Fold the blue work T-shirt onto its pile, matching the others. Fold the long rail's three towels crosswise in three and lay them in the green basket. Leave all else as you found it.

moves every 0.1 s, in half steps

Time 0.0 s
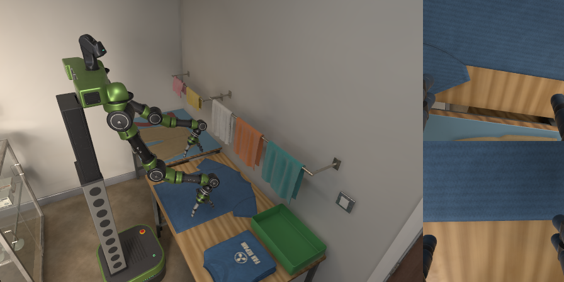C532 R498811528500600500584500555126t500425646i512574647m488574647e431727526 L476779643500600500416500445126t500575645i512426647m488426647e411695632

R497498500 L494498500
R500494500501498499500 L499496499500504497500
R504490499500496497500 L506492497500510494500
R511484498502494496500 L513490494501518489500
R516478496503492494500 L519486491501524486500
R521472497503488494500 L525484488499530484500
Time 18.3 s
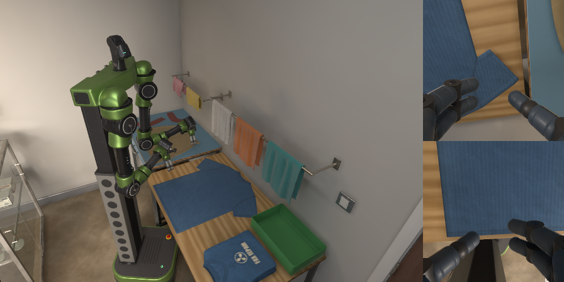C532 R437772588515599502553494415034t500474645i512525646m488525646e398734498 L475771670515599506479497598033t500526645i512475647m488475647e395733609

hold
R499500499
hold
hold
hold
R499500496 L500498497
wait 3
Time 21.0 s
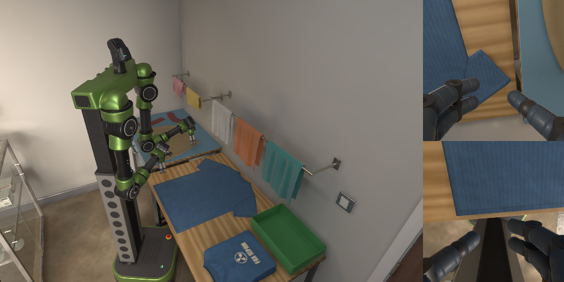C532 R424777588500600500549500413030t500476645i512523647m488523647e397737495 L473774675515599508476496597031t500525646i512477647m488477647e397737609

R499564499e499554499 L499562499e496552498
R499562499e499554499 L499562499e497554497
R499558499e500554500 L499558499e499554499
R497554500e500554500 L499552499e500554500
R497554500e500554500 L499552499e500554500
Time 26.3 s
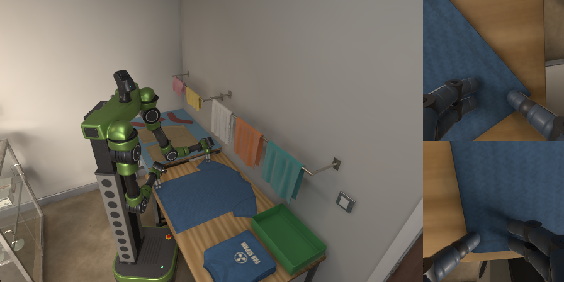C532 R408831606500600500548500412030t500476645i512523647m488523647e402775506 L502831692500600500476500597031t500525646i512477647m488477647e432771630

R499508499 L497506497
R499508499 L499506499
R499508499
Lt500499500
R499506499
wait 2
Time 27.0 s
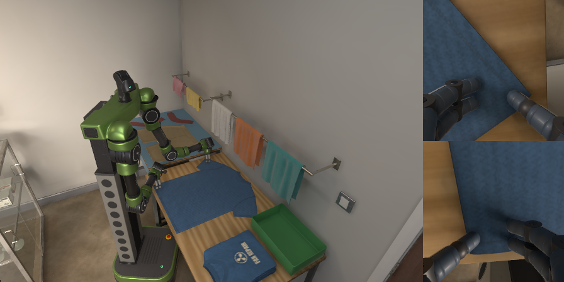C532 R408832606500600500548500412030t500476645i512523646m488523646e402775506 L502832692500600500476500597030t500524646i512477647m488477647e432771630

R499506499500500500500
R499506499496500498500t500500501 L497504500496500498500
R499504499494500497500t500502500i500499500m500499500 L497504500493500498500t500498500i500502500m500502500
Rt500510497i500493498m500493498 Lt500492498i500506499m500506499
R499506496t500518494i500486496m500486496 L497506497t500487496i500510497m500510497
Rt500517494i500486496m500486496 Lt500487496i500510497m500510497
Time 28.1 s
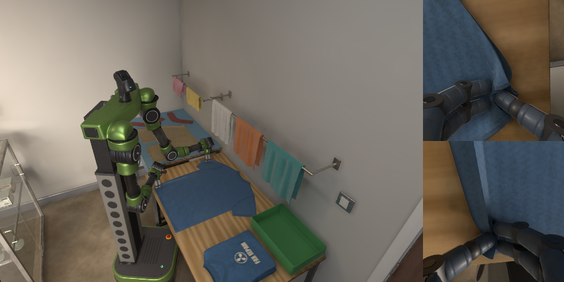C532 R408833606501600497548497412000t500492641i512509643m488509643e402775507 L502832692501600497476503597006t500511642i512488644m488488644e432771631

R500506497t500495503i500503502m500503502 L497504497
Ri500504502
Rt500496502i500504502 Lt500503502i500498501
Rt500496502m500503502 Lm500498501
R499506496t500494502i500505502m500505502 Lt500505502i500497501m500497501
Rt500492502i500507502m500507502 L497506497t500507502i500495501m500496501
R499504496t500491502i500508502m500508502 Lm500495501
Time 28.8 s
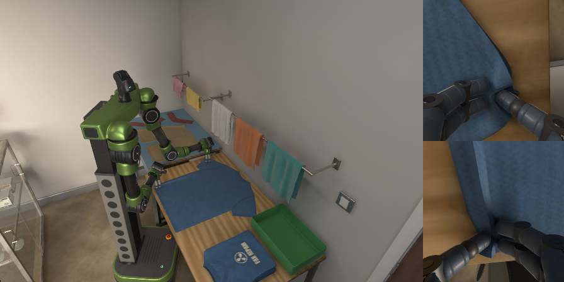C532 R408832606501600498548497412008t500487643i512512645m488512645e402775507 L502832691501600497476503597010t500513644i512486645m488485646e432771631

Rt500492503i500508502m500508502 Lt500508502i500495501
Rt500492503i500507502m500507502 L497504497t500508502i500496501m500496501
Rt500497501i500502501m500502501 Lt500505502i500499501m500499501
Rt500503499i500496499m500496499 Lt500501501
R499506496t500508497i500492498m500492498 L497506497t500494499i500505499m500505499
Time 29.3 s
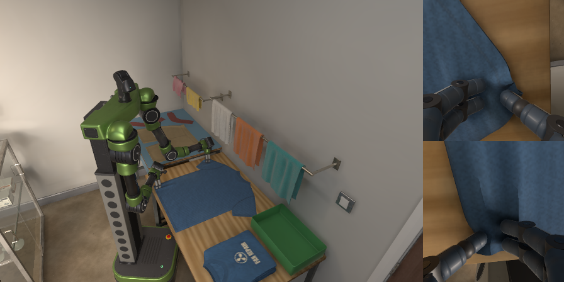C532 R408832606501600497548497412013t500485644i512515645m488515645e402775507 L502832691501600497476503597015t500516644i512483646m488483646e432771630

Rt500512496i500489497m500489497 Lt500488496i500510497m500510497
R500504497t500515493i500488495m500487495 Lt500482492i500515494m500515494
R500504497t500513494i500488496m500488496 L497502497m500513495
Rt500508497i500493498m500492498 L497500497t500494498i500507498m500507498
Rt500503500i500497500m500497500 L497502497t500499501i500502500m500502500
R499504499t500500501i500500501m500499501 Lt500502502i500500501m500499501
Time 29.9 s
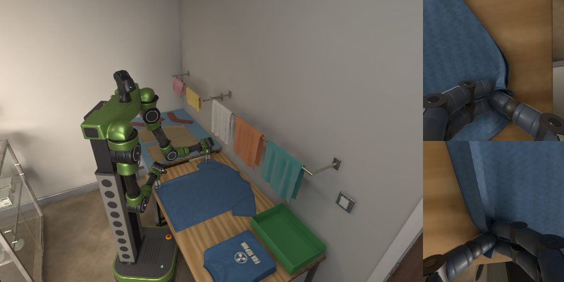C532 R409832605501600497548497412000t500493642i512507644m488507644e402775507 L502832691501600497476503597000t500505641i512492644m488492644e432771630

Rt500498502i500501501m500500501 Lt500503502i500499501m500499501
Rt500497502i500501501m500501501 L499504499t500504503i500498502m500498502
Rt500497502i500502501m500502501 Lt500505503i500497502m500497502
hold
R500506497t500496502i500503502m500503502 Lt500505502m500496502
L497506497t500506503i500497502m500497502
R500506494t500501500i500499500m500499500 Lt500507503m500496502
Rt500506498i500496499m500495499 L499506496t500508503i500496502m500496502
Rt500507497i500495498m500495498 L497506497t500508503i500496502m500496502
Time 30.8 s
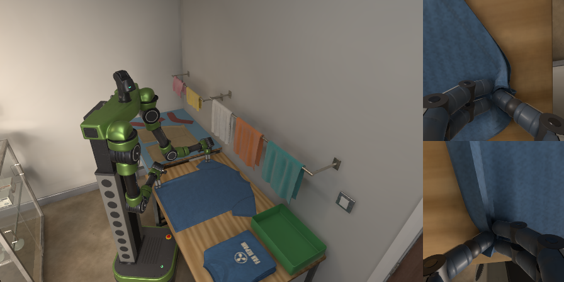C532 R409832605501600497548497412000t500492643i512507644m488507645e402775506 L502832691501600497476503597001t500509644i512491645m488491646e432771630

Rt500511495i500493497m500492497 L497506497t500503502i500498501m500498501
R499504496t500514493i500490496m500490496 L497506497t500494498i500505498m500505498
Ri500490496m500490496 L497506497t500487494i500510496m500510496
R499504496 L497504497t500484492i500513494m500513494
R499506496t500519489i500485493m500485493 L497502497t500482490i500515493m500515493
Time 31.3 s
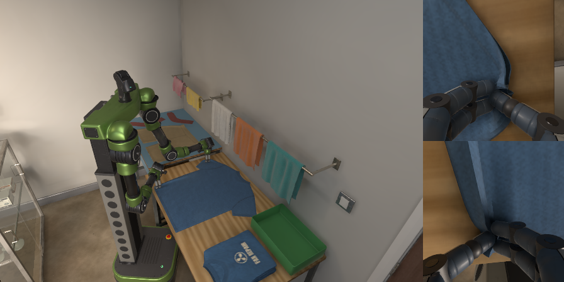C532 R409832605501600497548497412000t500493643i512506644m488506644e402775506 L502832690501600497476503597000t500503642i512493644m488494644e432771630

Rt500525483i500480489m500480489 L497502497t500477484i500521489m500521489
R499504496t500526483i500480489m500479489 L497502497t500479485i500520489
R499504496 L497502497t500480486m500519490
Rm500480489 L499502499
R497506497 L499504499
Lt500480486
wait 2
R499502496501498501500 L499494496503498497500
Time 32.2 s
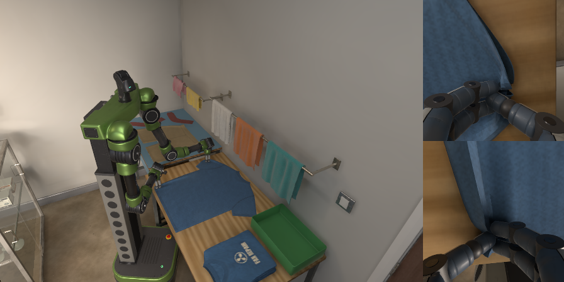C532 R409833605501600497548497412000t500494642i512505644m488505644e402775506 L502833690501600497476503597000t500500640i512497643m488497643e432771630

R500498494503498503500 L500486492504498496500
R502492493506500503500 L502474487507498493500i500518490
R500488492508500503500 L506466483510498491500
R502484490510500505500 L507460478512496489500
R502482490511498506500 L508456476512496486500i500518490
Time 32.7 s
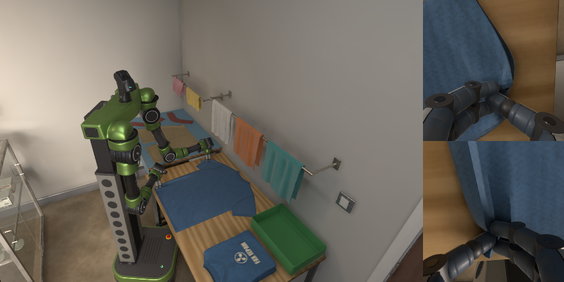C532 R410831604499600501548502412000t500494642i512505644m488505644e401775503 L503828688506600503474499597000t500500640i512498643m488498643e429772627

R503478489513498505500 L511452474515496484500
R505478487513500505500 L514450468515496484500
R506476486513500505500 L516446461516494482500
R508476482512500508500 L519446456515494481500
R508478482512500508500 L522446453514496479500
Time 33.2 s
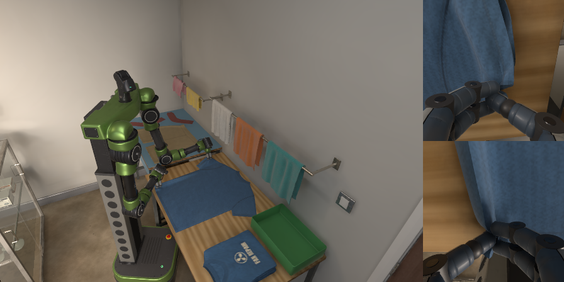C532 R411826601495599510549512413000t500494642i512505644m488505644e400775497 L507817681518597514470492595000t500500640i512498643m488498643e423774622

R509478481511500506500 L522450450514496479500
R508480479511500506500 L524452449512496481500
R509480481511500506500 L527456446509496483500
R510482478511500506500 L528458445509496486500
R510482478511500506500 L530460443508496488500
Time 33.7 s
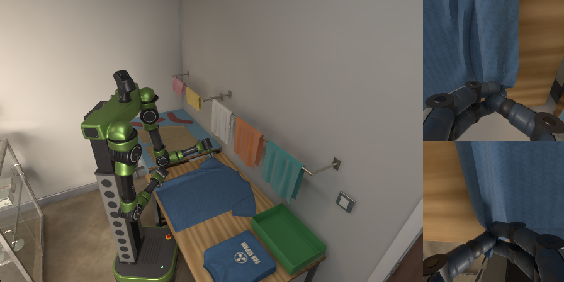C532 R413822598490598519548521415000t500494642i512505644m488505644e397774492 L513808671530593523466488593000t500500640i512498643m488498643e420774619

R510486478511500506500 L528464442506494489500
R511488476512500508500 L530468441508494490500
R511488476512500508500 L531472439505494493500
R511490476512500508500 L533476441t500480486
L522484456501496499500
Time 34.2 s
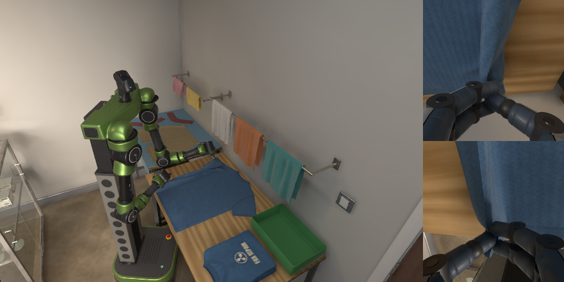C532 R416819593484595527546531417000t500494642i512506644m488505644e392773487 L519801658535590528461486591000t500499640i512499643m488498643e424774617

R503496492 L511492476500498500500
R500498497503500500500
hold
R497500500
hold
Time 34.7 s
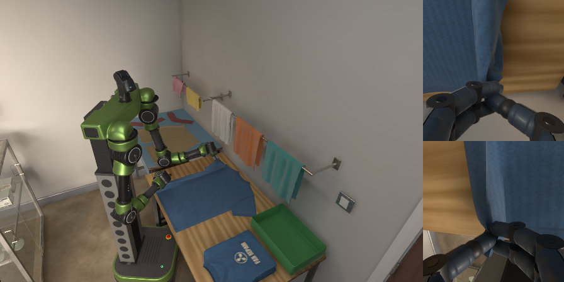C532 R416819592483594529546534418000t500494642i512506644m488505644e391773486 L521800655534590529460486591000t500499640i512499643m488498643e425774616

hold
hold
hold
hold
hold
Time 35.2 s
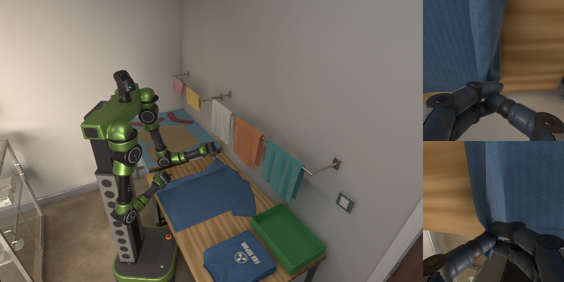C532 R416819592484594530546534418000t500494642i512506644m488505644e391773486 L521800655534590528460486591000t500499640i512499643m488498643e425774616

hold
hold
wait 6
R503496492504500502500 L510492478500498500500
R506492486510500505500 L523488457
R510494478511500506500 L533490441501496499500
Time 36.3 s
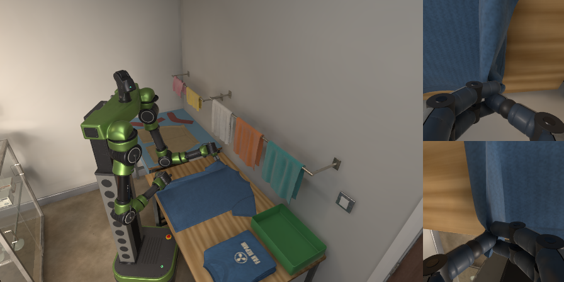C532 R417818591482593532545537419000t500494642i512506644m488505644e390773485 L523799651534590529460486590000t500499640i512499643m488498643e427773616

R510498475512500508500 L536498435503496500500
R511502474511500506500 L536504435503494500500
R511504476511500506500 L534508436500494500500
R511504476511500506500 L534512436500494500500
R511506476511500506500 L534514436
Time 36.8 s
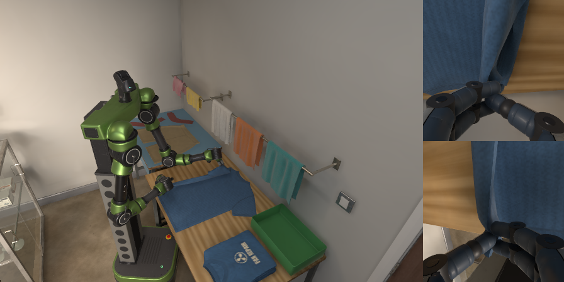C532 R419818586478589540543546422000t500494642i512506644m488505644e385772484 L531801638533589531456485588000t500499640i512499643m488498643e435771613

R512508478513500505500 L533518438500496500500
R512510478513500505500 L531524439500496500500
R510514478511500506500 L531530442501494499500
R510514478511500506500 L530534443501494499500
R509516481511500506500 L528538445
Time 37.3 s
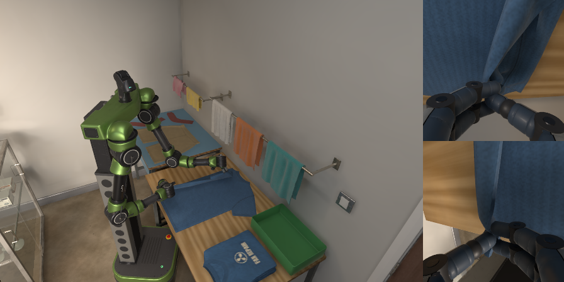C532 R422821581474584548541554427000t500494642i512506644m488505644e380771485 L538807625532589534452484587000t500499640i512499643m488498643e443768608

R509518481511500506500 L528542448500494500500
R508520482512500508500 L525546450500494500500
R508522482512500508500 L525548453
R508522485511500506500 L522550459500496500500
R508522488511500506500 L517550465501496499500
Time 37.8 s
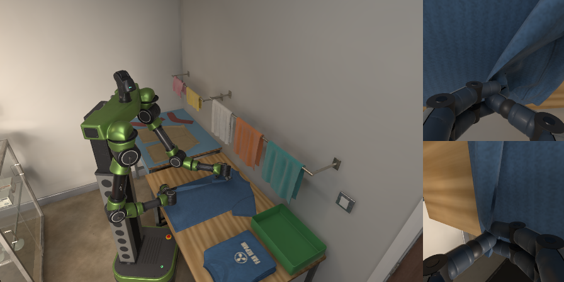C532 R424825578470578555538563432000t500494642i512506644m488505644e378771488 L543817615530588536449483585000t500499640i512499643m488498643e451763603

R505520490511500506500 L514548471501494499500
R503518492510500505500 L511546476
R502516493510500505500 L508542482500496500500
R502516496508500503500 L506538486
R500514497507500505500 L506534489499498499500
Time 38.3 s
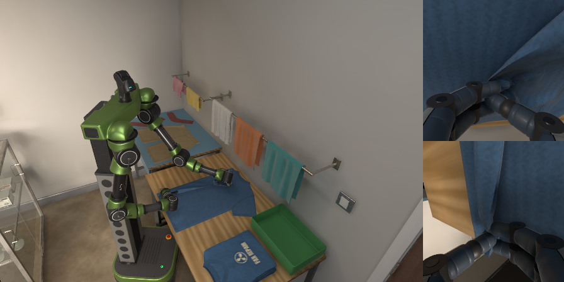C532 R425829576467572561535569437000t500494642i512506644m488505644e379772491 L546827611530588537447483583000t500499640i512499643m488498643e458759600

R500514497506500503500 L503528492499498499500
L502518496
L499508499500498500500
hold
hold
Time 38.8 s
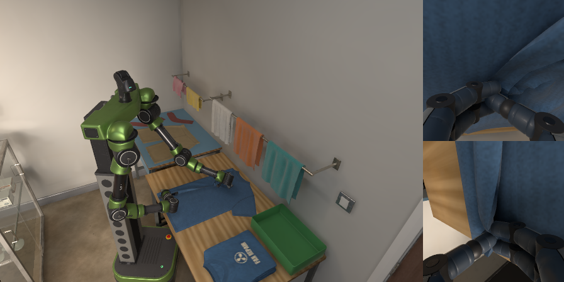C532 R425830576466571562535571438000t500494642i512506644m488505644e379772492 L546830610529588538445483582000t500499640i512499643m488498643e461757598

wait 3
L499498501
hold
hold
R499498499496500498500t500522486i500482491m500482490 L499498501499500499500t500483489i500514492m500516491
R500494497494500497500t500510495i500493497m500493497 L500496500496502498500t500495497i500504498m500505497
R502492496489500494500t500496502i500505502m500505502 L500494497493502498500t500511504i500491503m500492502
R503490494486500491500t500489504i500510503m500510503 L502494496492502500500t500515506i500488504m500489504
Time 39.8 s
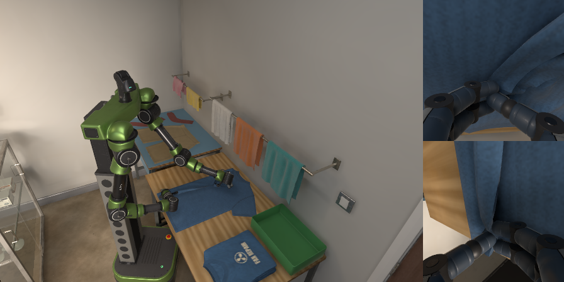C532 R425830575468574559536567435000t500493643i512508645m488507645e379772492 L546830610530589535446486583000t500503641i512496644m488495644e460757599

R503490492483500491500t500486504i500512503m500513503 L502494493492502500500t500518505i500486503m500486503
R503490492483500491500t500490503i500508502m500509502 L502492493492502500500t500510503i500491502m500492502
R503490494483500491500t500493500i500507500m500507500 L502492493492502500500t500508501i500492501m500492501
R502492496483500491500t500497500i500503500 L500492494492500500500m500496500
R502494496483500491500t500496499i500504499m500504499 L500494494492500500500t500506500i500494500m500494500
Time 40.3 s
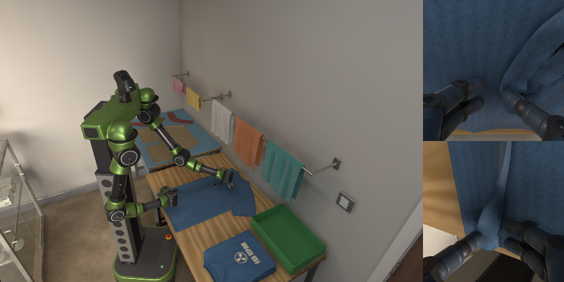C532 R426828574473583549540556428022t500480646i512519647m488519647e377771490 L547829608530591529447491584020t500519645i512482647m488482647e459758600

R500494494483500491500t500497500i500503500m500504500 L499494493493500501500t500503500i500497500m500496500
R502494496483500491500t500496500i500504500m500504500 L499494493493500501500t500504500i500495500m500495500
R502494496483500491500 L497492494493502501500t500503500
R502494496486500491500 L497492494
R500496497488500492500 L496494496496500501500
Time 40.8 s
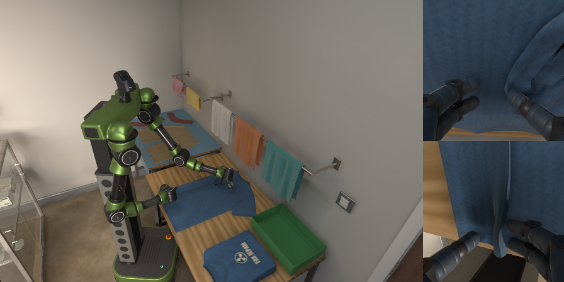C532 R427827572478589539543545422030t500476645i512523647m488523647e378771487 L547827606530592525448494585030t500524645i512477647m488477647e458759600

hold
hold
hold
hold
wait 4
R500494500496500498500 L496494504499504501500
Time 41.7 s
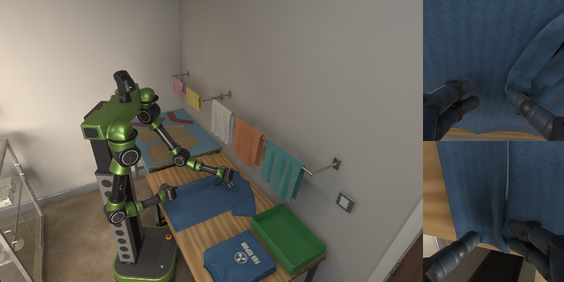C532 R427827572479591537544542421030t500476645i512523647m488523647e378771487 L547827606529593524447495585030t500524645i512477647m488477647e458759601

R503486497493500495500 L491488508497508503500
R506480495489500494500 L484482515496510504500
R509476489485500492500 L479480522496512504500
R512472486482502489500 L473480530494516505500
R515470484479502486500 L470482535493518507500
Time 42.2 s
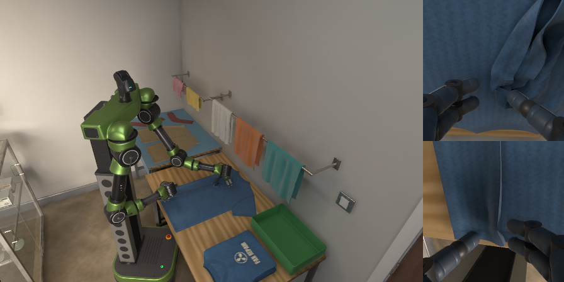C532 R429823570484595528546532417030t500476645i512523647m488523647e379771486 L543824610528594518455496589030t500524645i512477647m488477647e453763604

R517470480478500488500 L465490542493516507500
R518472478479500489500 L462496545495514507500
R518476478481500491500 L461500549498512507500
R518478478482500489500 L461502549500510506500
R518478475481500488500 L464504546500510506500
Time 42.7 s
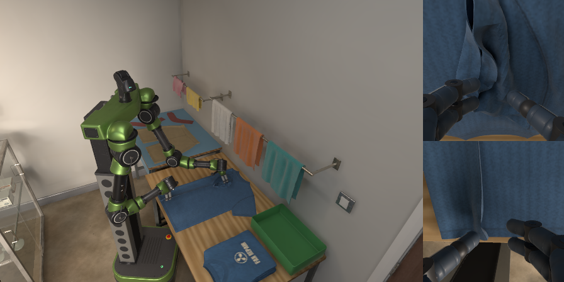C532 R434817565492599514548516414030t500476645i512523647m488523647e380771487 L536824620525596513464497593030t500524645i512477647m488477647e444768609

R518476473481500488500 L464508541500508506500
R520476468478500488500 L473518533500506506500
R519478467479500489500 L481526520500504506500
R513484475485500492500 L496524496
R506492486 L508516471
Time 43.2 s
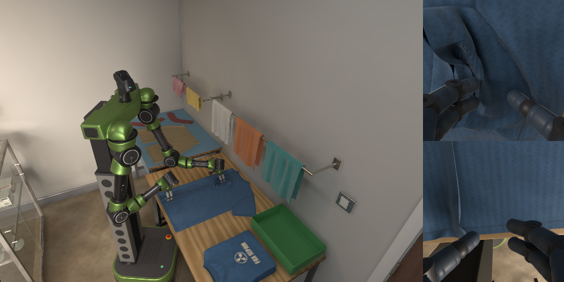C532 R437813559500600501548501412030t500476645i512523647m488523647e382772487 L532828624521597512468496595030t500524645i512477647m488477647e440769611

L518506451
L522502444
L523500442
L521500443
L521500443
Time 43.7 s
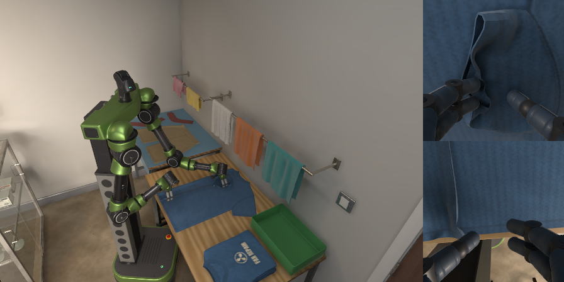C532 R438813558500600500548500412030t500476645i512523647m488523647e382772487 L537829612521597512468495595030t500524645i512477647m488477647e446767607

L521500443500500497500
L521500443
L521498440500500497500
L523498442500500497500
L524498443500500497500
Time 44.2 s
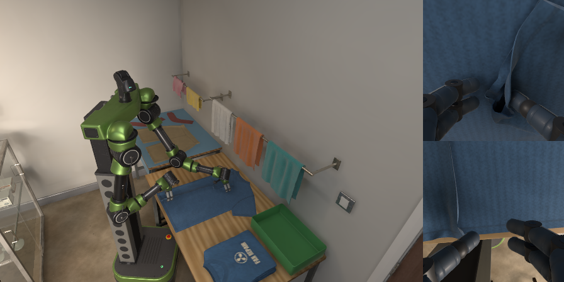C532 R438813558500600500548500412030t500476645i512523647m488523647e382772487 L541829600523597512468496595030t500524645i512477647m488477647e452763602

L525498445502500496500
L525498445
L520494444503500494500
L512488445503500492500
L502476452505500490500
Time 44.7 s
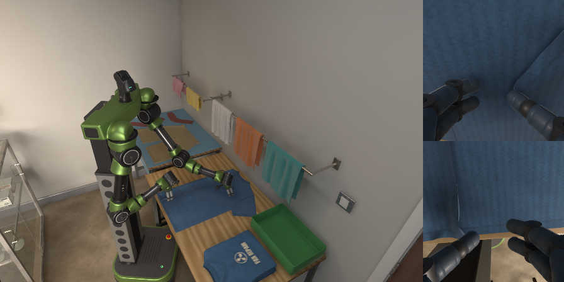C532 R438813558500600500548500412030t500476645i512523647m488523647e382772487 L546828588527595515467495594030t500524645i512477647m488477647e458758595

L495462462505500490500
L491456473505500490500
L488458481505500493500
L488464487503500494500
L489472491502500496500
